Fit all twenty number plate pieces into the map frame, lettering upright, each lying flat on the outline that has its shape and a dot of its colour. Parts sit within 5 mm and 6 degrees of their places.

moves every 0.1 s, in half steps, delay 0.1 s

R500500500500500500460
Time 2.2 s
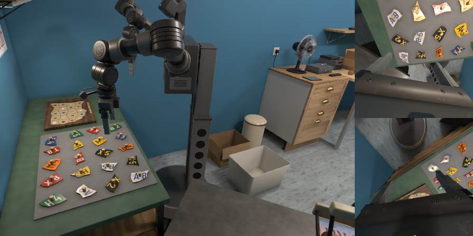C527 R436596582500600500508500400110e418510640 L435615453500600500492500600110e492525440

R500502500500502500460
R500508500500504500460
R501520501500508500460
R501534501500514500460
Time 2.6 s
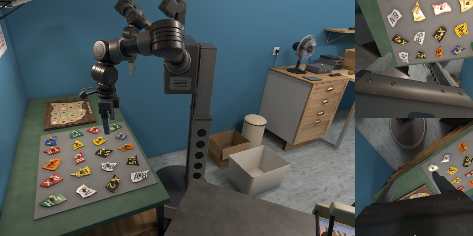C527 R436597582500600500506500400086e418511640 L435615453500600500492500600110e492525440

R500554500500524500460
R500574500500534500466
R499594501500542500500
R500606500500548500500
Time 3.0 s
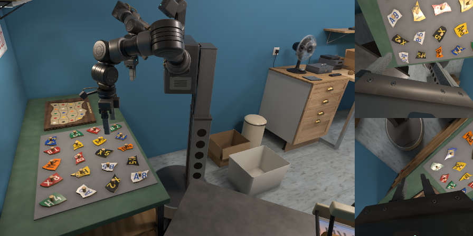C527 R436610582500600500487500401030e414518636 L435615453500600500492500600110e492525440

R501616501500552500500
R501620501499554501500
R501620501499556501500e474594469
R500618500499554501500
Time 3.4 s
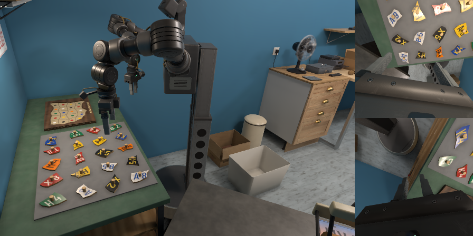C527 R436633582500600500452500412030e406536629 L435615453500600500492500600110e492525440

R500610500500550500500
R501600501500546500500
R500582500499538501500
R500560500499528501500
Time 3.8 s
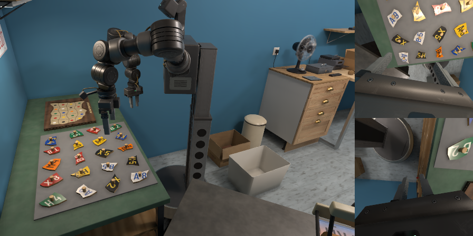C527 R436657582500600500423500436030e403559623 L435616453500600500492500600110e492525440

R500540500499518501500
R501524501500512500500
R501512501
hold
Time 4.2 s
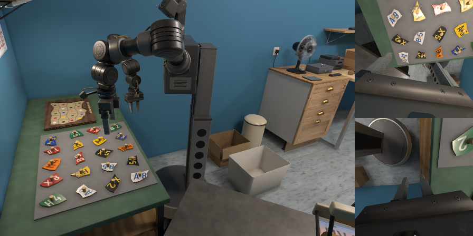C527 R436663582500600500417500444030e403564623 L435615453500600500492500600110e492525440

R499500501
hold
hold
B500500501
B500500506
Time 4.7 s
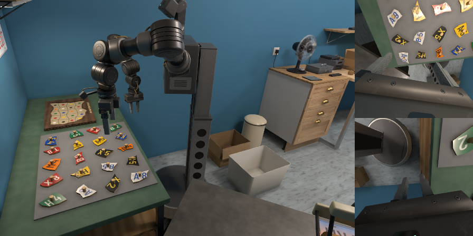C527 R436663582500600500417500444030e403565623 L435615453500600500492500600110e492525440

B500500517
B500500529
R503498497 L504500499 B500500540
B500500549
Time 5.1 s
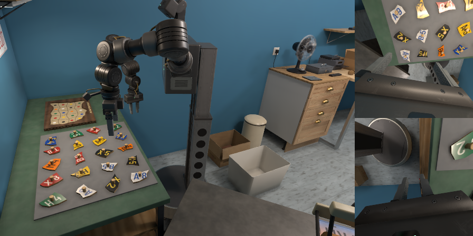C527 R436663579500600500420500440030e401564618 L441615450500600500488500599110e498525439

L504500499 B500500558
R500500500 B500500567
B500500573
L503498500 B500500577
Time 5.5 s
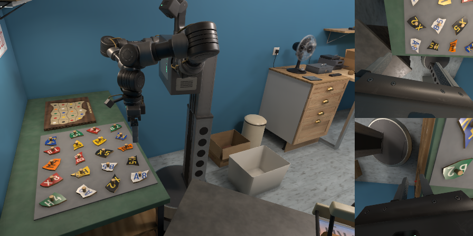C527 R439663566500600500431500428030e398564599 L466615439500600500472500596110e524526438

B500500581
R503500500 B500500582
L501500501 B500500580
B500500579
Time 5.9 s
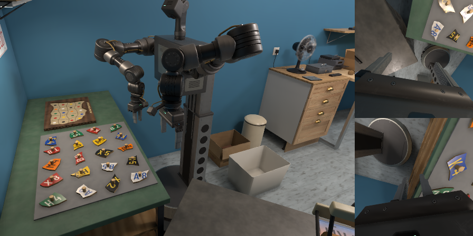C527 R447663549500600500449500414030e399564572 L502615432500600500450500587110e559526444

R499500501 B500500575
B500500571
B500500563
B500500555
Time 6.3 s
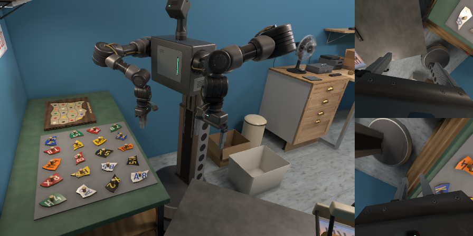C527 R458663535500600500470500405030e406565547 L537615433500600500432500574110e590526458

L497498500 B500500546
B500500536
L494500500 B500500525
B500500514
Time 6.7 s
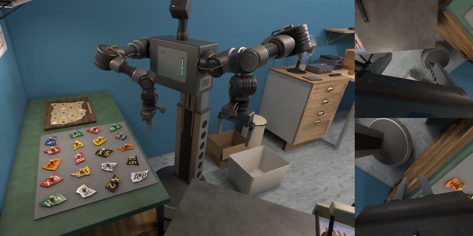C527 R467663527500600500484500401030e414565530 L561615438500600500422500563110e610526471

R496500501 B500500507
L497498500 B501500510
B503500520
B505500531
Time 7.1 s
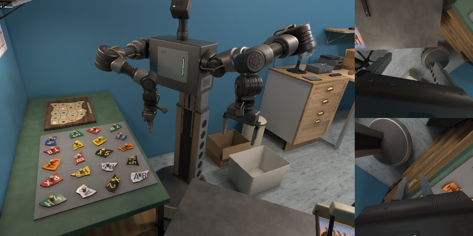C527 R468663525500600500488500401030e416564526 L565615440500600500420500560110e613525474

R504500499 B506500542
L506502500 B507500551
B508500561
B509501568
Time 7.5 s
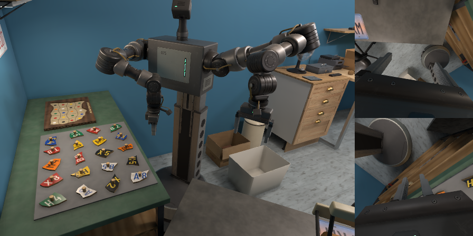C527 R475663519500600500499500400030e422565515 L580615444500600500414500551110e623525483

B509501574
L501500501 B510501577
B511501580
B511501582
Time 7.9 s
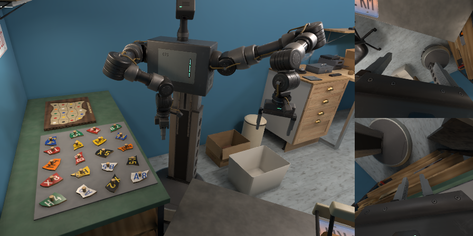C527 R488663509500600500519500402030e437565494 L607616458500600500405500532110e641526505

B511501581
B511501581
B510501576
B509501570
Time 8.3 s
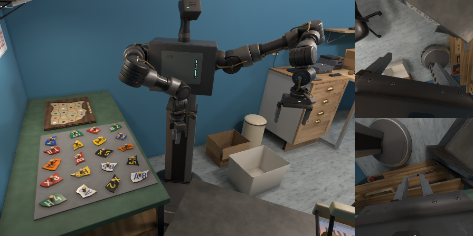C527 R506663501500600500542500409030e460565474 L634616480500600500400500508110e656526533

B509501565
L497498500 B508501558
B506501548
B505500539
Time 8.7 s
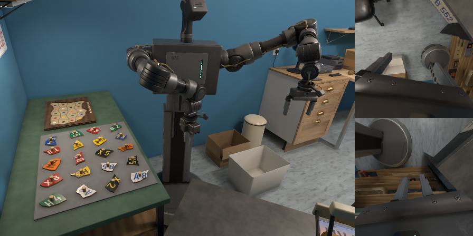C527 R522663498500600500559500419030e482565463 L651616501500600500401500489110e662526559

L497498500 B504500529
L497498497 B502500518
hold
L497498497
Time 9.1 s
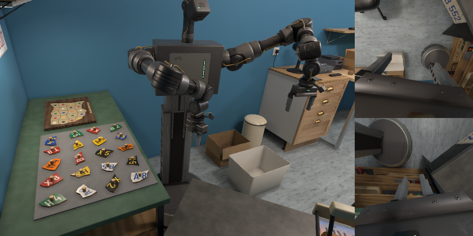C527 R529663497500600500566500425030e492565459 L657616512500600500402500480110e663526570

R497500500
hold
hold
hold
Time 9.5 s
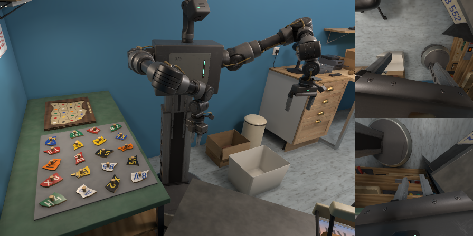C527 R529663497500600500566500425030e492565459 L657615512500600500402500480110e663525570

R496500496500502500500
R489500492500506500500
R477500483500514500500
R464500474500522500500
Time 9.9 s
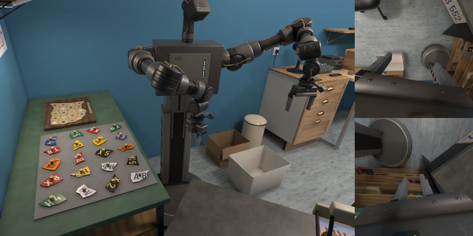C527 R528663496500600500564500423030e489565458 L657615512500600500402500480110e663525570

R447500460500534500500
R429500447500546500500
R414498436500554500500
R403500428500560500500
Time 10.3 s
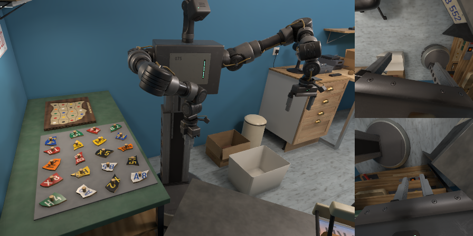C527 R516663488500600500542500409030e472564452 L657615512500600500402500480110e663525570

R399500423500564500500
R397500422500568500500e364488490
R396500421499568501500
R396500421499566501500
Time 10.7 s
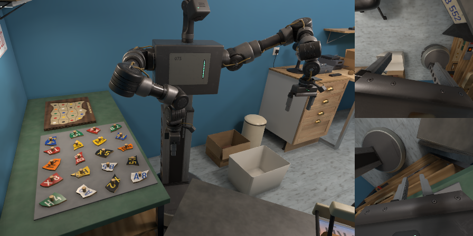C527 R498663474500600500504500400030e451564450 L657615512500600500402500480110e663525570

R396500421500566500500
R394500419500568500500
R396500421500566500500
R397500422499566501500
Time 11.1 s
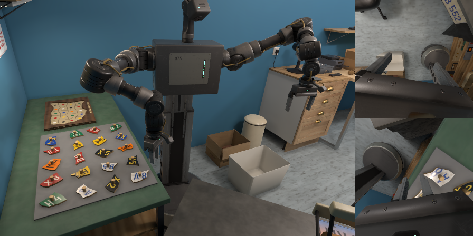C527 R477663458500600500457501410030e425563453 L657615512500600500402500480110e663525570

R397498422499566501500e416494535
R397498422499566501500e428492533
R397498419500566500500
R399500420500566500500
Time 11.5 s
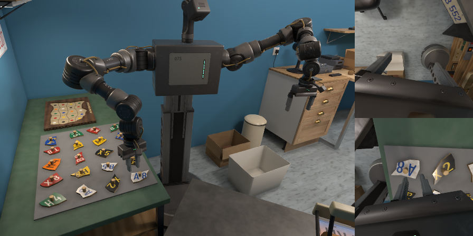C527 R456663443500600500421500439030e407562461 L657615512500600500402500480110e663525570

R399502423499566501500
R402502426499564501500
R410504432499558501500
R420508439499550501500
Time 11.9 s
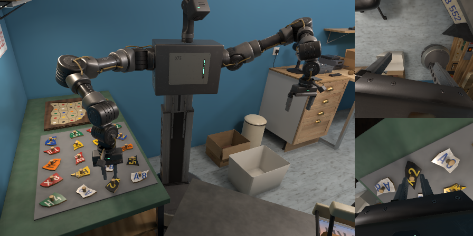C527 R435663427500600500402500480030e398564466 L657615512500600500402500480110e663525570

R437510453499540501500
R454512464500530500500
R473508476500520500500
R484506487499510501500
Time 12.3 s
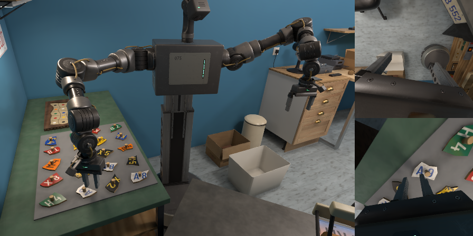C527 R421665417500600500401500510030e398567466 L657615512500600500402500480110e663525570

hold
R499502499
R500500500500500500500
hold
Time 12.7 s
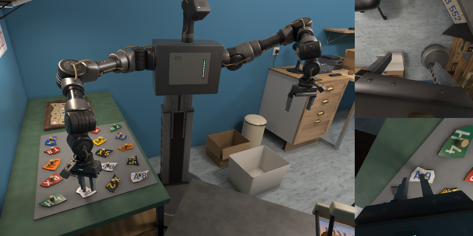C527 R419666415500600500401500515030e398567465 L657615512500600500402500480110e663525570

hold
R500490500
R500480500
R496472504500508500500
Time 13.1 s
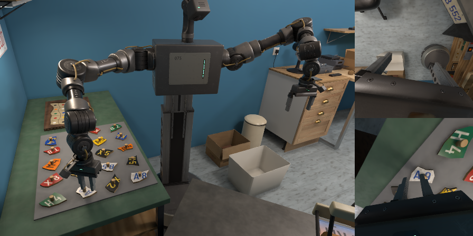C527 R419665415500600500401500515030e398567465 L657615512500600500402500480110e663525570

R489474509500518500500
R478488514500536500500
R469506517500546500500e475502517
R470516516500542500500
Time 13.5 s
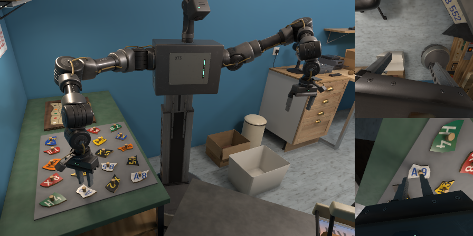C527 R416661417500600500405500532030e395565468 L657615512500600500402500480110e663525570

R482512510500528500500
R492508506500514500500
hold
hold
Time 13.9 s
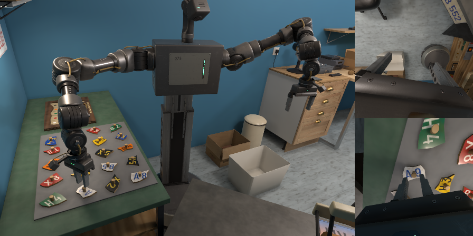C527 R413663419500600500412500548030e392567470 L657615512500600500402500480110e663525570

hold
hold
R500510500
R499520501
R499528501
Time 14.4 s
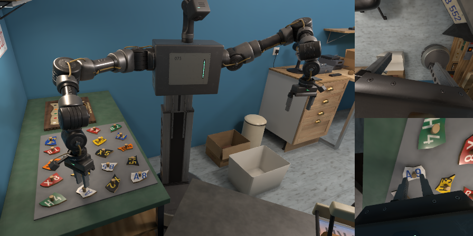C527 R413664419500600500412500548030e392567470 L657615512500600500402500480110e663525570

R500528500
R500528500
R500528500500500500479
R500518500
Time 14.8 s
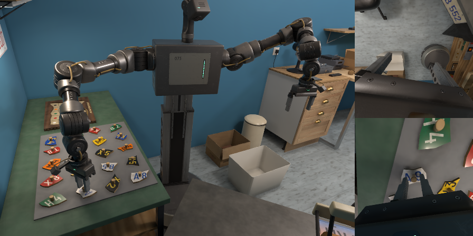C527 R413670419500600500412500548030e393570469 L657615512500600500402500480110e663525570

R501508501
hold
hold
hold
hold
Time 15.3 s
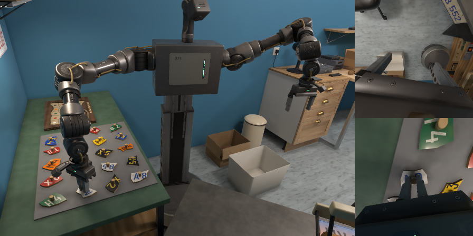C527 R413672419500600500412500548014e394572469 L657615512500600500402500480110e663525570

hold
R500488500
R499472501
R496456504
R493450510500502500500
R483456523500504500500
